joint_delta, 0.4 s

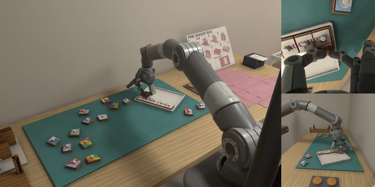R joints 14 63 -2 52 -15 63 -41, 829 -195 40, 20 -5 -98, 97 15 19, 5, tips 0 -17 158, 30 108 171, 0 12 160, -30 95 176. Torso joints 769. Base. Camera -216 596 806, 70 -51 -51, -59 -81 0

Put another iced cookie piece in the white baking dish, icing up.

R491483495495489535496515t500492500i500507495m500508500r500517491 B500500500
